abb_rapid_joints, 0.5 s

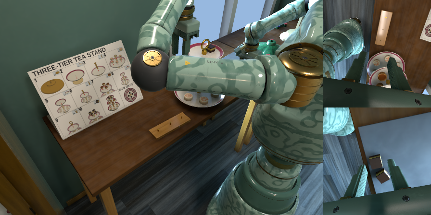R joints 75 68 -99 127 92 -88 5, 332 -289 99, -1 0 -100, 100 -10 -1, 40. L joints 98 45 -68 115 159 -143 -155, 398 193 375, 0 0 -100, 97 -26 0, 41. Torso joints 375. Base. Camera 4 751 752, 48 -57 -67, -76 -65 0
T_ROB_R: MoveAbsJ [75.4,67.8,-99.2,127.2,92.3,-87.5,4.6], vmax, fine, tool0;
T_ROB_R: g_MoveTo 39.9;
T_ROB_L: MoveAbsJ [97.8,44.5,-68.2,115.2,158.7,-143.3,-155.4], vmax, fine, tool0;
T_ROB_L: g_MoveTo 41.1;
Set_torso [375.5];
Set_base [0.0,0.0,0.0];

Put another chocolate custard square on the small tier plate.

T_ROB_R: MoveAbsJ [68.7,68.8,-100.5,123.0,83.7,-79.4,-1.3], vmax, fine, tool0;
